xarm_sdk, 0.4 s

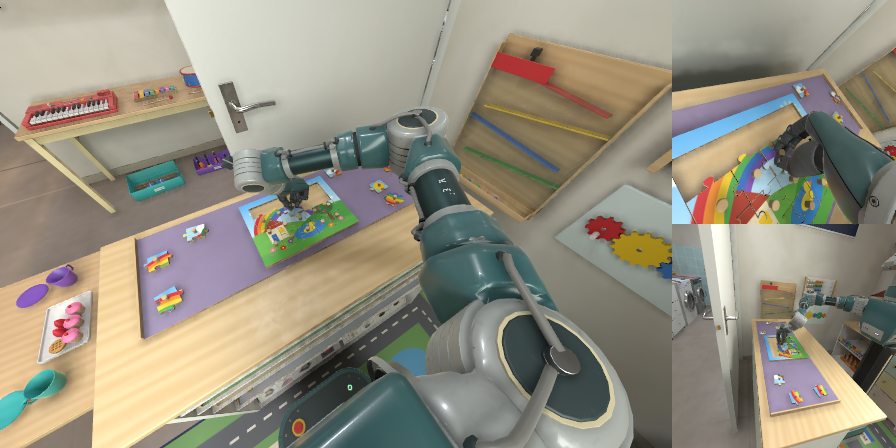R 580 -173 42, -1 2 -100, 46 -89 -2, 3, tips 14 38 125, 24 57 126, 6 57 126, -10 41 61, -22 40 55. Base. Camera 118 -43 533, 53 -33 -78, -53 -85 0
arm.set_servo_cartesian([580.1, -173.5, 42.5, -178.8, 0.3, 27.1])
arm.set_gripper_position(27)
arm.move_thumb(14.4, 38.5, 125.1)
arm.move_index(23.8, 56.6, 125.7)
arm.move_middle(5.9, 56.5, 125.9)
arm.move_ring(-9.7, 41.1, 60.8)
arm.move_little(-21.6, 40.1, 54.7)
base.move(0.0, 0.0, 0.0)

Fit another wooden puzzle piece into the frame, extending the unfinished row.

arm.set_servo_cartesian([579.9, -172.9, 35.7, -178.7, 0.3, 27.5])
arm.set_gripper_position(0)
arm.move_thumb(14.1, 44.6, 123.3)
arm.move_index(23.1, 53.4, 124.7)
arm.move_middle(5.8, 52.7, 124.4)
arm.move_ring(-9.8, 41.3, 61.5)
arm.move_little(-21.4, 40.1, 54.5)
base.move(0.0, -0.1, 0.0)
